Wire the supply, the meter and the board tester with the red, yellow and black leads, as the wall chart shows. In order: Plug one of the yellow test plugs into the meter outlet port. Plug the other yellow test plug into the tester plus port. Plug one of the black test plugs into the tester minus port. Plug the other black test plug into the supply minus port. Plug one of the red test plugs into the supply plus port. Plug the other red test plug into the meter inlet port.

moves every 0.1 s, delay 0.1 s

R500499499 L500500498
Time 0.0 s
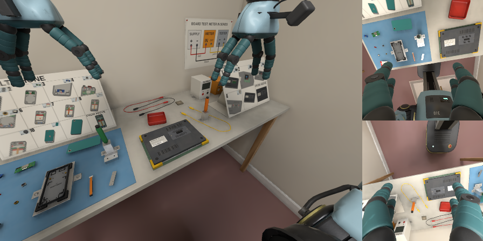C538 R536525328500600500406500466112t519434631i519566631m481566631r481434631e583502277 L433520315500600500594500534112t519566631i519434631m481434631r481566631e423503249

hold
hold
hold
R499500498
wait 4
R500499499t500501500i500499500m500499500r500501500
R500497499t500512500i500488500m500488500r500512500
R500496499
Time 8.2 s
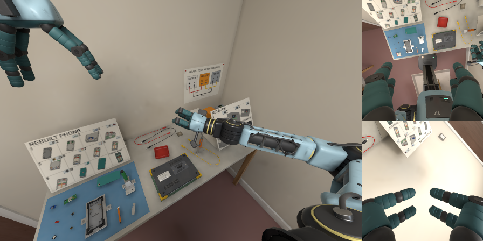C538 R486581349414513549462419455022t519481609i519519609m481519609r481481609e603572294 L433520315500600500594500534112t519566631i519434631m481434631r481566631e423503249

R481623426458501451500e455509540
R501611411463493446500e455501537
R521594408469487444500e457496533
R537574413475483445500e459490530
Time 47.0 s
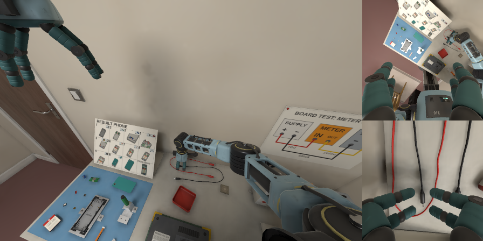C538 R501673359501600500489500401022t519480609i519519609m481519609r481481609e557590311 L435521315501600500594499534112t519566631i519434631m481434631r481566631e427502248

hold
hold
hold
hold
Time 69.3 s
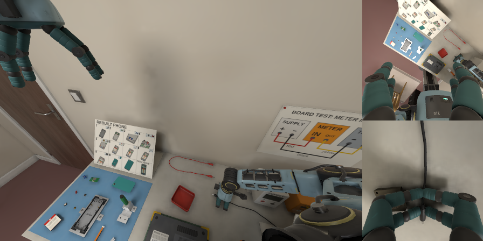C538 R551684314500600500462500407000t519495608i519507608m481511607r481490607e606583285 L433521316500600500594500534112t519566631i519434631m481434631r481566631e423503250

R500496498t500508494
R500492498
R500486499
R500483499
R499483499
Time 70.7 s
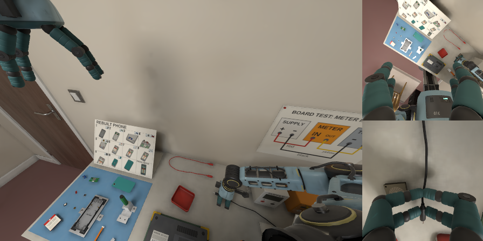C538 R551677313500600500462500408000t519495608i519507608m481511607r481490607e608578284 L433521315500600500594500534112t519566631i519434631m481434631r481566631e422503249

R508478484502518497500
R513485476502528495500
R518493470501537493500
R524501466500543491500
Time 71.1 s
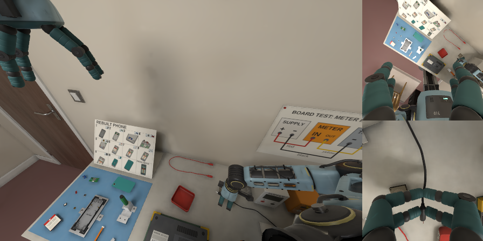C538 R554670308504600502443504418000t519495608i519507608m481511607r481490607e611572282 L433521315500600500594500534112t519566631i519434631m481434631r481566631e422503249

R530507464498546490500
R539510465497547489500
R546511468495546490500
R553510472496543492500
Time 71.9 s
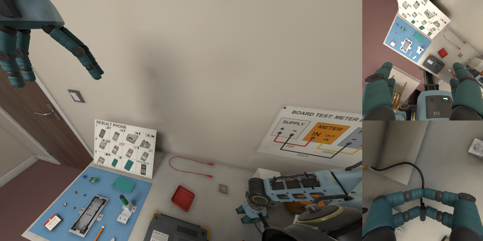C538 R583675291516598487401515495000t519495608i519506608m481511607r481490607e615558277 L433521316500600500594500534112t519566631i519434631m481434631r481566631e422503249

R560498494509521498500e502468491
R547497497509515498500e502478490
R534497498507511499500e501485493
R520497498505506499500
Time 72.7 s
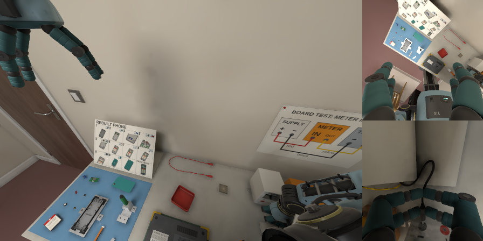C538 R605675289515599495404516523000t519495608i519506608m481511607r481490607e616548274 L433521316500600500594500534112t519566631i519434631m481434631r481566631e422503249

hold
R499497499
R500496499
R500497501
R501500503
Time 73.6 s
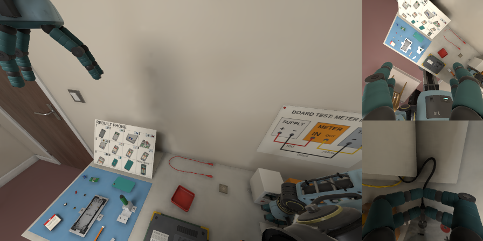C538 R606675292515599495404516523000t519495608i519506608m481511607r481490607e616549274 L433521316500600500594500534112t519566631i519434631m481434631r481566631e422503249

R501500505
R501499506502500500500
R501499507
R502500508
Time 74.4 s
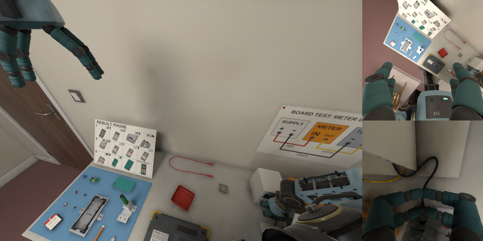C537 R607675296515599496404516523000t519495608i519506608m481511607r481490607e616550276 L433521316500600500594500534112t519566631i519434631m481434631r481566631e423503251

hold
hold
R500500502
R499500499
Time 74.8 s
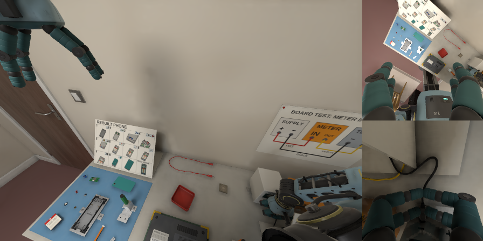C537 R607675297515599497404516523000t519495608i519506608m481510607r481490607e616550276 L433521316500600500594500534112t519566631i519434631m481434631r481566631e423503251

R499499496
R498499495
R498499495
hold
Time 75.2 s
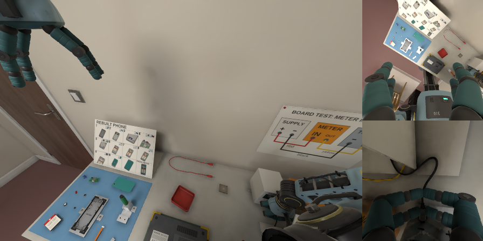C538 R607675295515599496404516523000t519495608i519506608m481510607r481490607e615549274 L433521316500600500594500534112t519566631i519434631m481434631r481566631e422503249

hold
hold
hold
hold
R499500498t500506495i500490492m500490493r500510493
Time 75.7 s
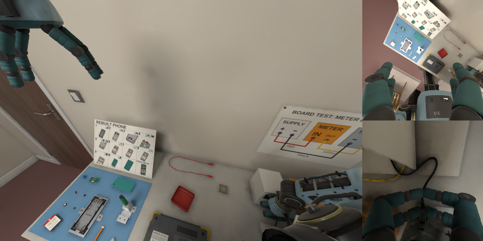C538 R606675294515599496404516523000t519495608i519506608m481510607r481490607e615549274 L433521315500600500594500534112t519566631i519434631m481434631r481566631e422503249

R499499500t500498498i500498496m500497497r500503497
Rt500489501i500509501m500505501r500495501
R499498500t500487501i500513501m500508501r500492501
R498491499t500488502i500513502m500509502r500491502
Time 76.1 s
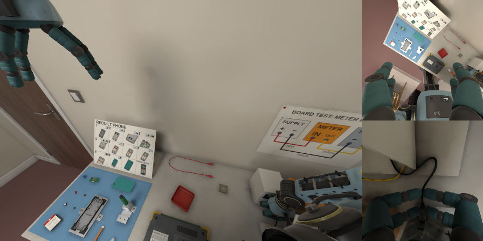C538 R607675295515599496404516523010t519486608i519513608m481514608r481486608e615549275 L433520315500600500594500534112t519566631i519434631m481434631r481566631e422503249

R496483498500501499500t500494501i500508501m500506501r500494501
R488476495500503499500t500498500i500503500m500502500r500498500
R479473493500505498500
R467476493499509498500i500499500
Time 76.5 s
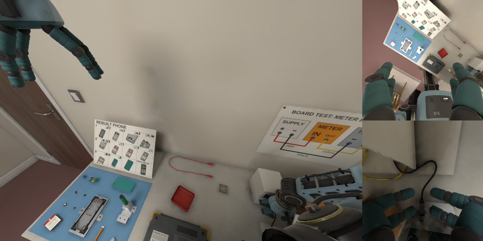C538 R604669294516599496405517525023t519480609i519520609m481519609r481481609e615544273 L433521316500600500594500534112t519566631i519434631m481434631r481566631e422503249

R457481496498513498500
R447488504498518499500
R441494513498522500500
R438499523500527501500
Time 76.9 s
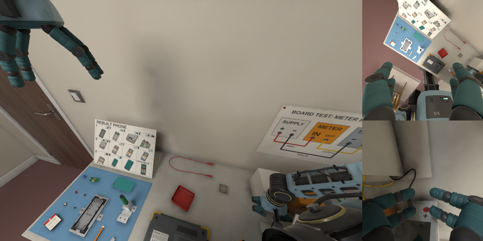C538 R589664295517598491411519541022t519480609i519519609m481519609r481481609e615548274 L433521316500600500594500534112t519566631i519434631m481434631r481566631e423503250

R437502530501531503500
R439505536503534504500
R442507541505536505500
R445510545507538504500
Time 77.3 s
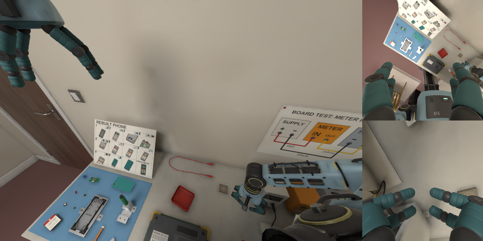C538 R570666305510599488430515570022t519480609i519519609m481519609r481481609e614563279 L433521316500600500594500534112t519566631i519434631m481434631r481566631e422503249

R448511548507539504500
R450513551507540503500
R451514553507540502500
R452516553507540501500e464545525
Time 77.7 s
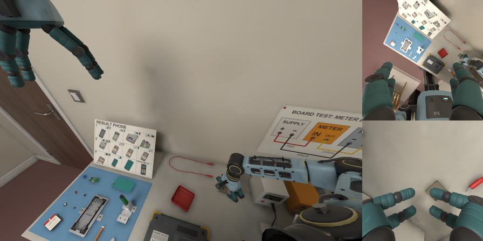C538 R553670321502600492467508594022t519480609i519519609m481519609r481481609e607579286 L433521316500600500594500534112t519566631i519434631m481434631r481566631e422503249

R454516553507540500500
R458515549506537500500
R463514544505533500500
R472512534504526499500
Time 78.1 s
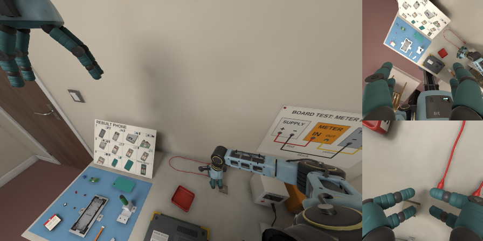C538 R540675338500600497508503600022t519480609i519519609m481519609r481481609e594591293 L433521315500600500594500534112t519566631i519434631m481434631r481566631e423503249

R480509525504519499500
R489505514
R495502507
hold
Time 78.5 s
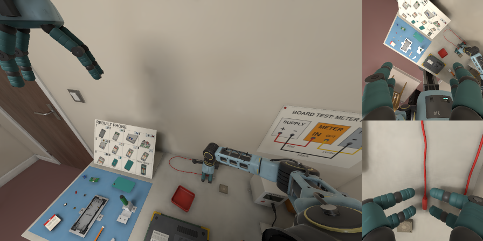C538 R535677344500600499524501597022t519480609i519519609m481519609r481481609e588595296 L433521315500600500594500534112t519566631i519434631m481434631r481566631e423503249

hold
hold
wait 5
R501502499
R501505499
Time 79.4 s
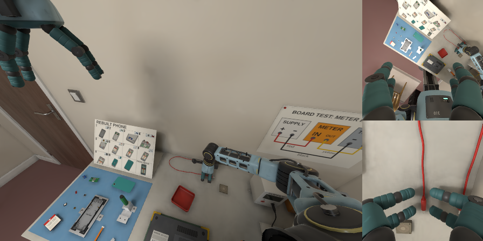C538 R535678344500600500524500597022t519480609i519519609m481519609r481481609e587595296 L433521315500600500594500534112t519566631i519434631m481434631r481566631e423503249

R500507499
R500508500
R500508500
R500508500
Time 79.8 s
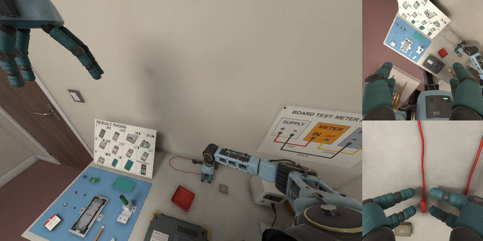C538 R535680345500600500524500597022t519480609i519519609m481519609r481481609e586596296 L433521315500600500594500534112t519566631i519434631m481434631r481566631e423503249

R500508499
R500508499
R500508499
R500507500
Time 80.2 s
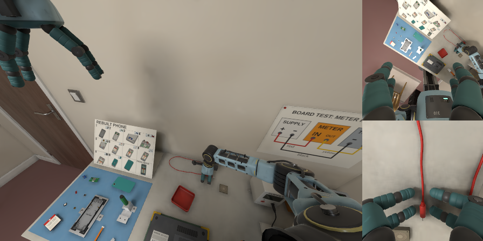C538 R535683345500600500524500597022t519480609i519519609m481519609r481481609e585597296 L433521315500600500594500534112t519566631i519434631m481434631r481566631e423503249

R500505499
R500504499m500500501
Rt500500501r500500501
hold
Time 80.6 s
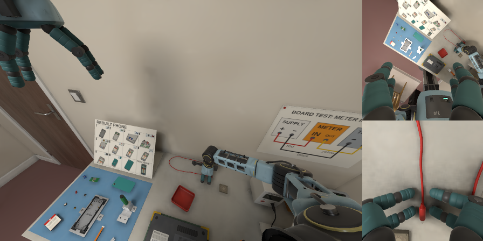C537 R535684346500600500524500597022t519481608i519519608m481519608r481481608e585598296 L433521316500600500594500534112t519566631i519434631m481434631r481566631e423503250

Ri500501501
hold
Rt500504501i500496501m500496501r500504501
hold
Rt500504501i500496501m500496501r500504501
Rt500504501i500496501m500496501r500504501
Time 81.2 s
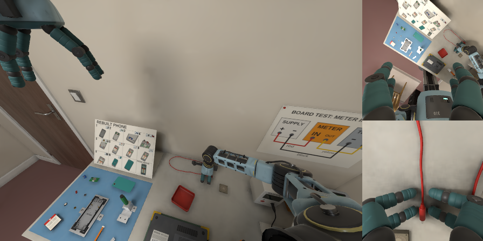C537 R535684346500600500524500597015t519484608i519516608m481516608r481484608e585598296 L433521316500600500594500534112t519566631i519434631m481434631r481566631e423503250

Rt500504501i500496501m500496501r500504501
Rt500504501i500496501m500496501r500504501
Rt500504501i500496501m500498501r500500501
Rt500505500i500496500m500501500
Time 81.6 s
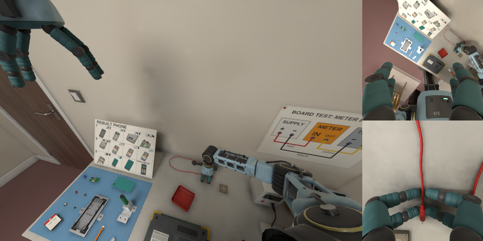C537 R535684346500600500524500597005t519489609i519511609m481512609r481488609e585598296 L433521316500600500594500534112t519566631i519434631m481434631r481566631e423503250

Rt500505500i500495500
Rt500505501i500496501
Rt500504501i500496501m500501501r500499501
Rt500499500i500499500r500501500
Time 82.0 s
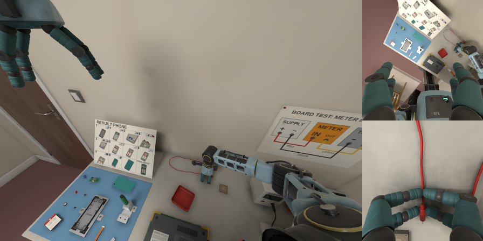C537 R535683346500600501524500597000t519494609i519508609m481513609r481487609e585598296 L433521316500600500594500534112t519566631i519434631m481434631r481566631e423503250

Rt500503497i500494496m500493497r500506497
Rt500507494i500489491m500488492r500512492
Rt500509493i500486489m500486490r500514490
R501500498i500487490
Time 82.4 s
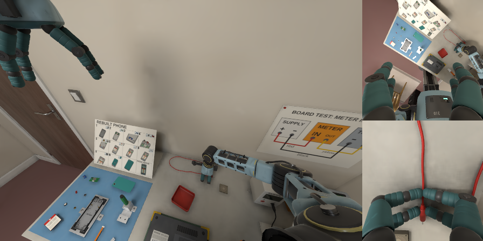C538 R535684345500600500524500597000t519495608i519507608m481511608r481489608e585598296 L433521316500600500594500534112t519566631i519434631m481434631r481566631e423503249

R501496498r500512491
R501491498
R500486499
R500483499
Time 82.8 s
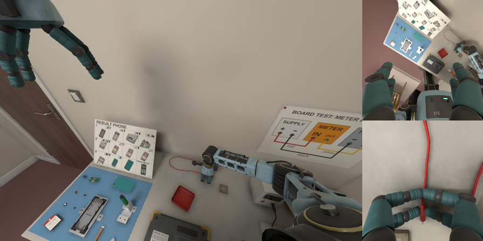C538 R535682345500600500524500597000t519495608i519507608m481511607r481490607e586597295 L433521315500600500594500534112t519566631i519434631m481434631r481566631e423503249

R499483499
R500487499
hold
hold
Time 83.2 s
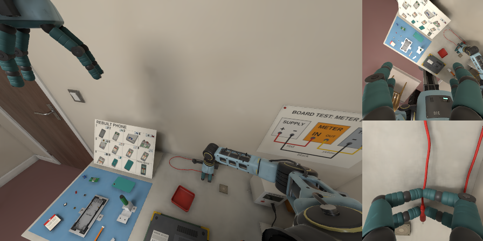C538 R535678345500600500524500597000t519495608i519507608m481511607r481490607e587595296 L433520315500600500594500534112t519566631i519434631m481434631r481566631e423503249

hold
hold
hold
R500491497500499500500
R502482494500498501500
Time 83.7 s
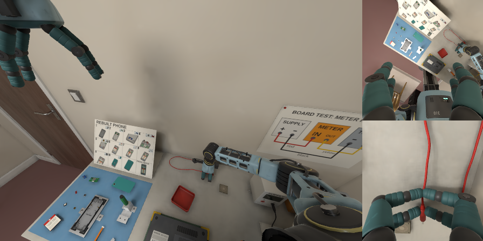C538 R535677345500600500524500597000t519495608i519507608m481511607r481490607e588595296 L433521315500600500594500534112t519566631i519434631m481434631r481566631e423503249

R506469487500495502500
R511460479500492503500
R517453471500488504500
R522449463500485505500
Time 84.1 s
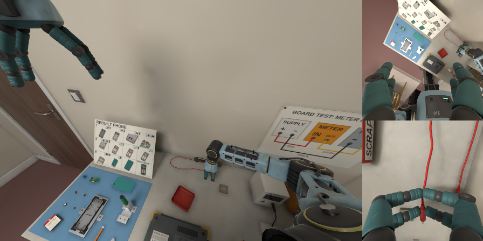C538 R538666340497600501517500599000t519495608i519506608m481510607r481490607e596589293 L433521315500600500594500534112t519566631i519434631m481434631r481566631e423503249

R526448459500483506500
R528449455499482506500
R529450454498481507500
R530451453498480507500
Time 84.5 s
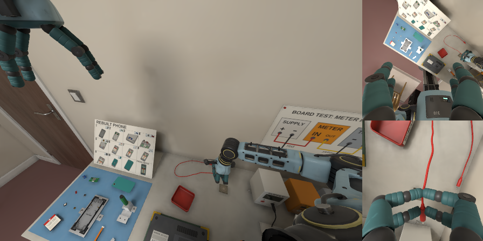C538 R546650327491600501498499600000t519495608i519506608m481510607r481490607e610570285 L433521315500600500594500534112t519566631i519434631m481434631r481566631e422503249

R532453453497479507500e521420461
R533454453497478506500
R536455454496478506500
R538456454496477506500
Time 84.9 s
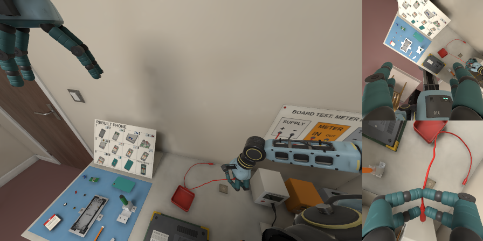C538 R557635313485599496474500597000t519495608i519506608m481510607r481490607e616544271 L433520315500600500594500534112t519566631i519434631m481434631r481566631e423503249

R542459456496476507500
R544461457496476507500
R548464459496475507500
R551467462496474506500
